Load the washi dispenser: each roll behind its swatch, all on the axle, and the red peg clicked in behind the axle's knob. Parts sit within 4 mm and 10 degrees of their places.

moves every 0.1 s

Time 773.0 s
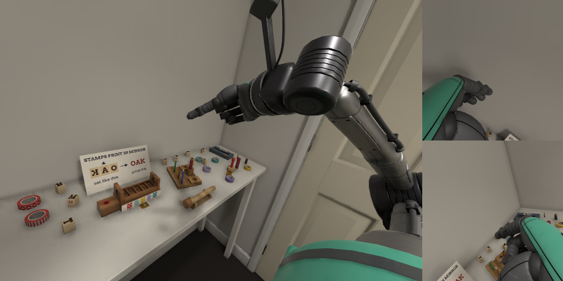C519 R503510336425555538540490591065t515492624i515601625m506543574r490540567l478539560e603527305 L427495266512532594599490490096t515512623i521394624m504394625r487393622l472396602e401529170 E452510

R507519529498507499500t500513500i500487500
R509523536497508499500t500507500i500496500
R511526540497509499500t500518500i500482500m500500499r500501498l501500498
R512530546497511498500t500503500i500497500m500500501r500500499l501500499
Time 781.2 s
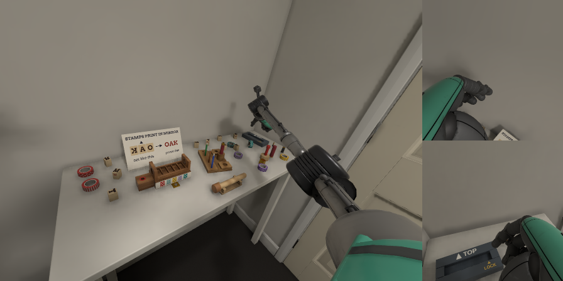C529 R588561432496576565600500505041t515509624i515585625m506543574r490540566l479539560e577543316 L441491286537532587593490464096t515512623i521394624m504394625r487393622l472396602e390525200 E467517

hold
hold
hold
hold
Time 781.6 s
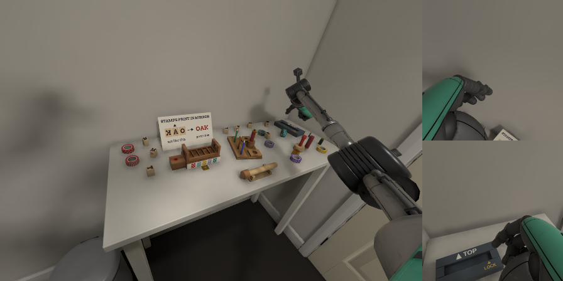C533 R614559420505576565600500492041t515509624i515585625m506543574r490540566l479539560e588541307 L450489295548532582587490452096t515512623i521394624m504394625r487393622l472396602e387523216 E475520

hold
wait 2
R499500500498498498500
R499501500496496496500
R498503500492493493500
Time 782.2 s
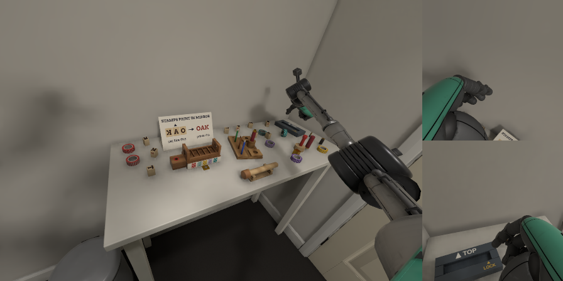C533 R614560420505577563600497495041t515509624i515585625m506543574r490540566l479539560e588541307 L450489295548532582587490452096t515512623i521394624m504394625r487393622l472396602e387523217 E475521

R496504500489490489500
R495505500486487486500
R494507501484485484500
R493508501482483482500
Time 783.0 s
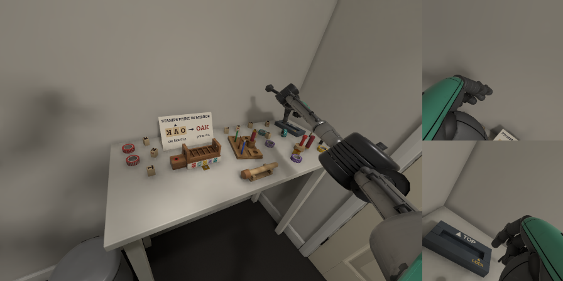C533 R610567419528593525577463551041t515509624i515585625m506543574r490540566l479539560e583541309 L450489295548532582587490452096t515512623i521394624m504394625r487393622l472396602e387523217 E475521

R492511500479480480500
R492511500479481480500
R492511500479482480500
R491510500481482482500
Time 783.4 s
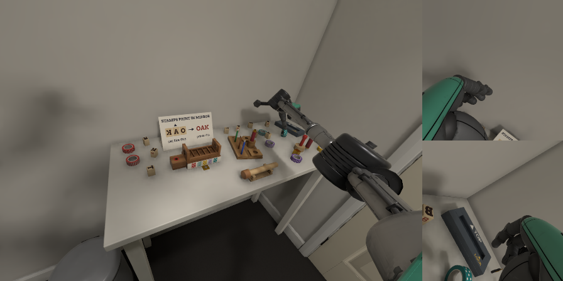C533 R607572418552585507546465581041t515509624i515585625m506543574r490540566l479539560e580542310 L450489295548532582587490452096t515512623i521394624m504394625r487393622l472396602e387523217 E475521

R493510499483484484500
R495509498485486486500
R495507499487488488500
R497505499491491491500
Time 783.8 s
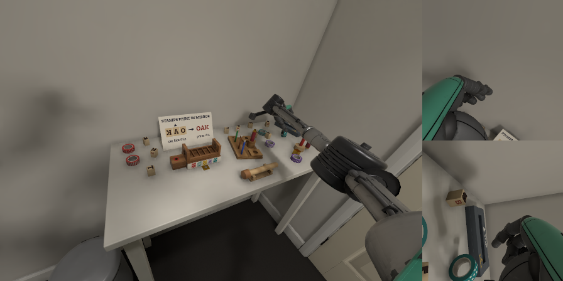C533 R605575418568573502521479595041t515509624i515585625m506543574r490540566l479539560e580544309 L450489295548532582587490452096t515512623i521394624m504394625r487393622l472396602e387523217 E475521

R498503499495495494500
R500501500498498498500
R499500500499499500500
hold
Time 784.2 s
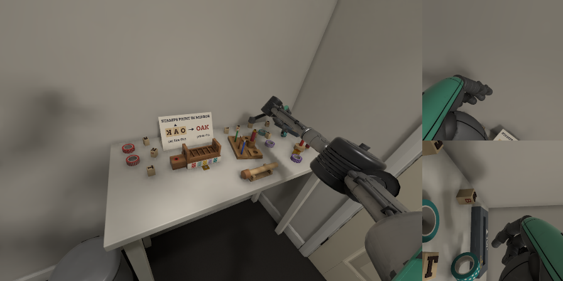C533 R605576418572570502515483597041t515509624i515585625m506543574r490540566l479539560e580544309 L450489295548532582587490452096t515512623i521394624m504394625r487393622l472396602e387523217 E475521

hold
R501503500
R502507500500501500500
R502512500
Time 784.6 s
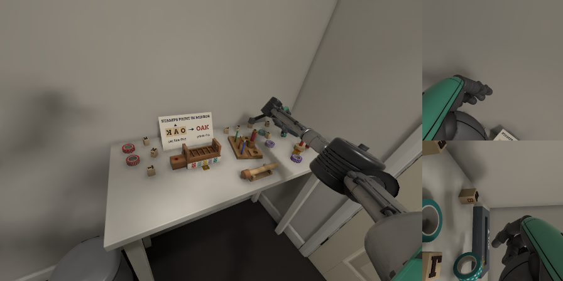C533 R605578418572570501515483597041t515509624i515585625m506543574r490540566l479539560e580545309 L450489295548532582587490452096t515512623i521394624m504394625r487393622l472396602e387523217 E475521

R503514500
R503514500500500499500
R503511500
R501508500
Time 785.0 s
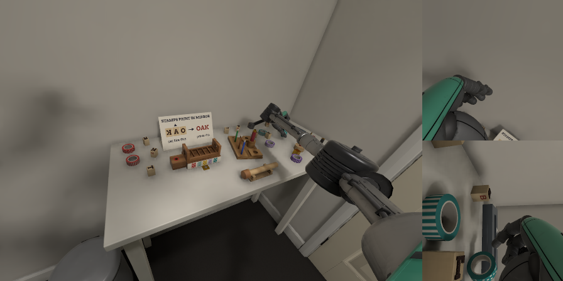C533 R606583418572569501515483597041t515509624i515585625m506543574r490540566l479539560e578547309 L450489295548532582587490452096t515512623i521394624m504394625r487393622l472396602e387523217 E475521

R501506499
hold
R501500500
hold
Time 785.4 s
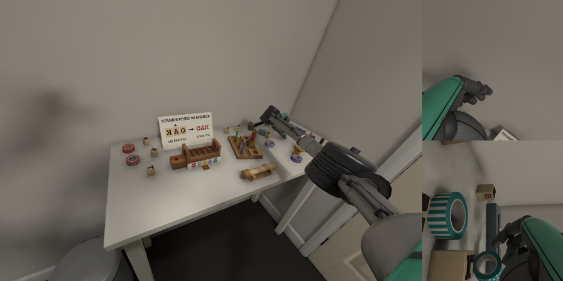C533 R606585418572569501515483597041t515509624i515585625m506543574r490540566l479539560e578547309 L450489295548532582587490452096t515512623i521394624m504394625r487393622l472396602e387523217 E475521

hold
Rt500504500i500497500
Rt500507500i500495500
Ri500495500
Ri500495500
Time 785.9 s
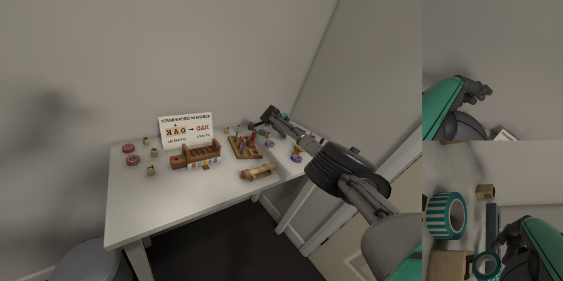C533 R606585418572569501515483597033t515515624i515581625m506543574r490540566l479539560e578547309 L450489295548532582587490452096t515512623i521394624m504394625r487393622l472396602e387523217 E475521

Rt500503500i500495500
Rt500503500i500495500
Rt500503500i500495500
Rt500504500i500495500
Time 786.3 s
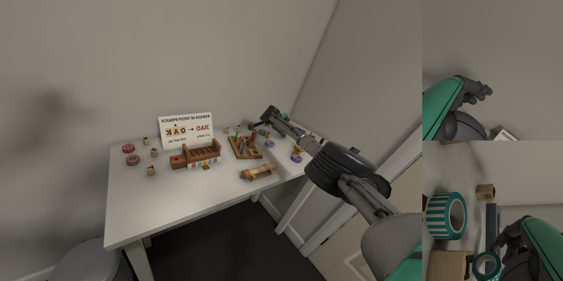C533 R606585418572569501515483597027t515517624i515576625m506543574r490540566l479539560e578547309 L450489295548532582587490452096t515512623i521394624m504394625r487393622l472396602e387523217 E475521

Ri500495500
Rt500504500i500495500
Rt500501500i500498500
Rt500505499i500494499m500500498r500500499l500500499
Rt501510499i501490498m500500497r500500497l501500497
Rt501511498i501489497m500500497
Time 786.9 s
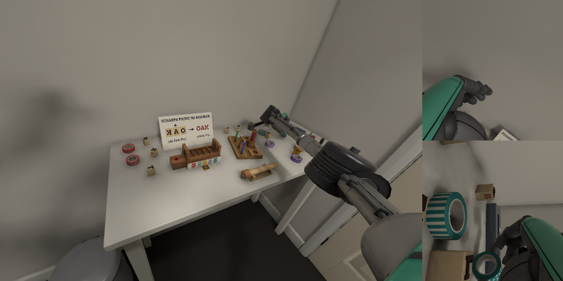C533 R606585418572569501515483597023t515520624i515572625m506543572r490540564l479539558e578547309 L450489295548532582587490452096t515512623i521394624m504394625r487393622l472396602e387523217 E475521

Rt501512498i502488497m500500497r500500497
R500496500i501488498m500500497r500500497l501500497e502495500
R499492500m500500497
R497485500t501512498m500500497r500500497
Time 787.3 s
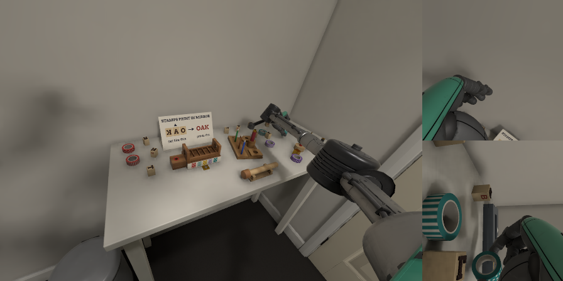C533 R606583418572569501515483597022t515520624i515571626m506543569r490540561l480539555e579546309 L450489295548532582587490452096t515512623i521394624m504394625r487393622l472396602e387523217 E475521

R492481501500499501500m500500497r500500497l500500498
R483478502499497501500
R475477502498495501500m500500497r500501497l500500498
R466477499498493501500
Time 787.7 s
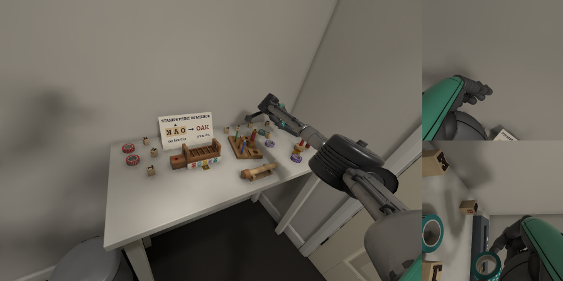C533 R599575419571570503511484598023t515520624i515571626m506544566r491540559l479539553e579543310 L450489295548532582587490452096t515512623i521394624m504394625r487393622l472396602e387523217 E475521

R460477495498493501500
R455478490497492502500t500512498m500501498r499501499l500501499
R451480485496491502500
R449482480496490502500e507496498
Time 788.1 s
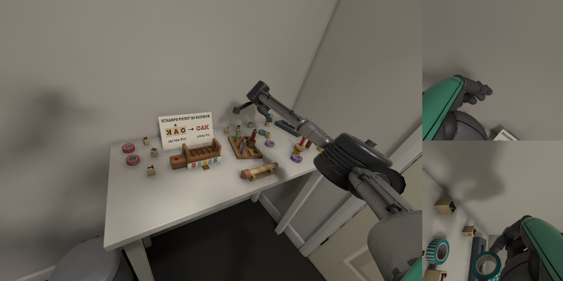C533 R577564414569572510497489599023t515520624i515571626m506544563r490541557l479540552e581542309 L450489295548532582587490452096t515512623i521394624m504394625r487393622l472396602e387523217 E475521

R448485477497490502500r500501499l500501499e505496499
R448487474497491502500e502498499
R449489471496491502500e500499500
R449492468496491503500
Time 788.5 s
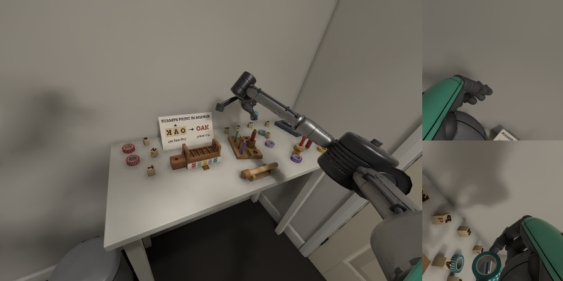C533 R554559403565574517483493598023t515520624i515571626m506545563r490542556l478541551e583541309 L450489295548532582587490452096t515512623i521394624m504394625r487393622l472396602e387523217 E475521

R449494466496491503500
R451497464496491502500
R453499462496492502500
R456501462497493502500e493501502
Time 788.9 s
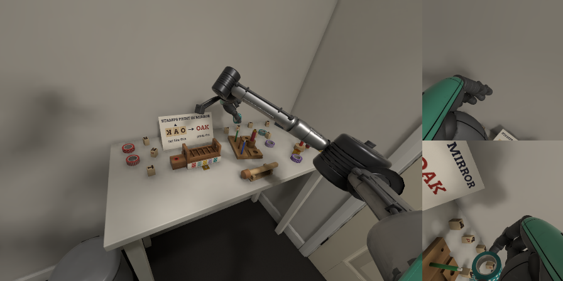C533 R533558387560577522470497595023t515520624i515571626m506545563r490542556l478541551e581542309 L450489295548532582587490452096t515512623i521394624m504394625r487393622l472396602e387523217 E475521

R459503463497493502500
R465505465497494502500
R469507466497495501500
R474507469498495501500
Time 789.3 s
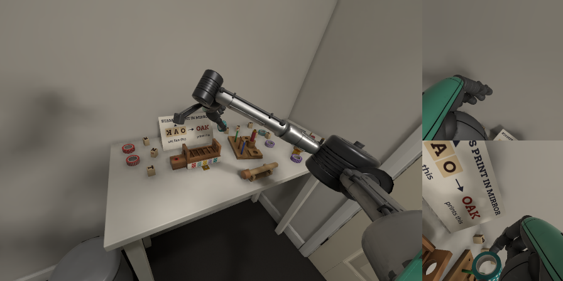C533 R518560372556579525461499592023t515520624i515571626m506545563r490542556l478541551e578544310 L450489295548532582587490452096t515512623i521394624m504394625r487393622l472396602e387523217 E475521

R479508473498496501500
R485506479
R490503486499499501500
R495501494
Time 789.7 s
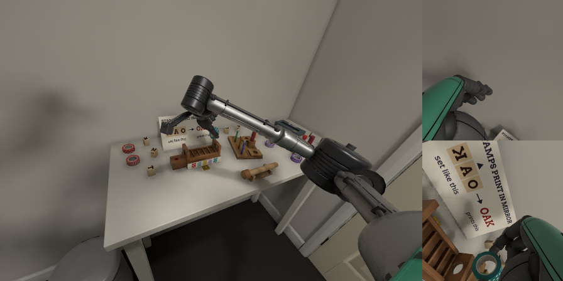C533 R513563364555580525458500591023t515520624i515571626m506545563r490542556l478541551e576546310 L450489295548532582587490452096t515512623i521394624m504394625r487393622l472396602e387523217 E475521

hold
R500500500
hold
R500501499
R501506498500499499500
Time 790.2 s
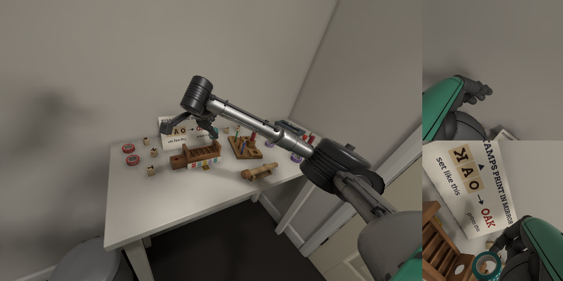C533 R512563364554580525458500591023t515520624i515571626m506545563r490542556l478541551e575546310 L450489295548532582587490452096t515512623i521394624m504394625r487393622l472396602e387523217 E475521

R502512497501499499500
R502516497e507503498
R501517499
R500515500
